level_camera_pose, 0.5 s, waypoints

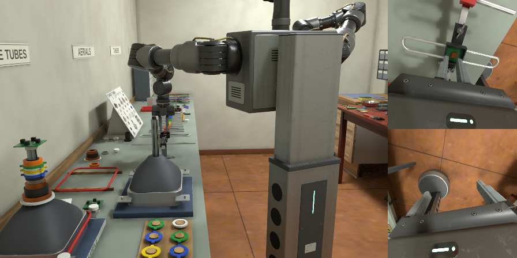R 516 203 1733, 0 100 0, 88 0 47, 110. L -155 393 1676, 0 100 0, 100 0 2, 20. Base. Camera 516, 0 23 97, 100 2 0
R629551683500600500588500547110 L461598669500600500600500502020 B500500500

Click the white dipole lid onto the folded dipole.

R629551683500600500588499547110 L444596636500600500600500507056
